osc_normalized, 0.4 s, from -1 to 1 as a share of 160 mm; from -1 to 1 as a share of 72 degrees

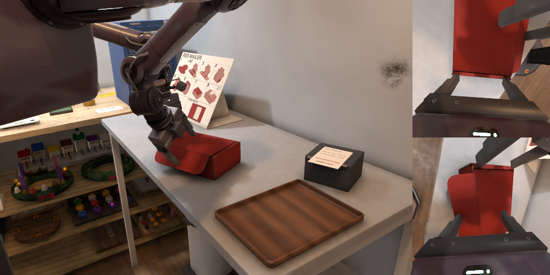R 449 -1 81, 59 0 -81, 81 -1 59, 91. L 520 112 81, 0 -19 -98, -100 1 0, 100. Base. Camera -201 -569 441, 75 56 -36, 58 -81 -5

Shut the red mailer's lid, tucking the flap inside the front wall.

[-0.023, -0.002, -0.017, -0.004, 0.019, -0.003, -0.63, 0.001, -0.002, 0.000, 0.000, 0.000, 0.000, -0.82, 0.000, 0.000, 0.000]
